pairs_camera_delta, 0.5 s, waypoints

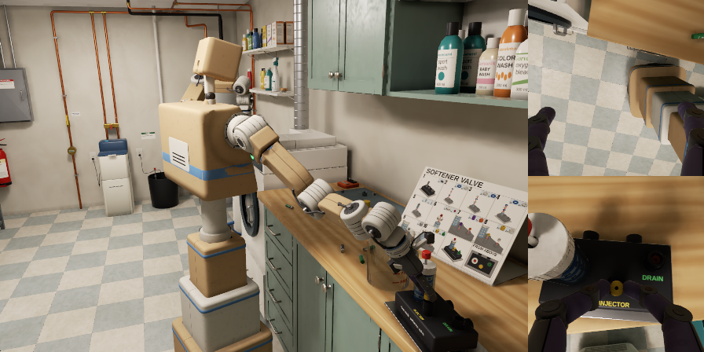R 394 283 958, 56 77 30, 17 25 -95, 11, tips 0 -14 146, 0 14 146. L -88 -149 1985, 2 97 26, 53 21 -82, 126, tips 0 75 146, 0 -74 147. Base. Camera 642, -2 -97 -26

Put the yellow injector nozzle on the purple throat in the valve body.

R: position x=+5 y=+8 z=+4 rotation rx=-0.1 ry=+0.1 rz=-0.1 grip=-11 thumb thumb_x=+0 thumb_y=+8 thumb_z=-4 index index_x=+0 index_y=-12 index_z=-4 | L: position x=+0 y=+0 z=+0 | base forward=+0 left=+0 turn_left=+0.0
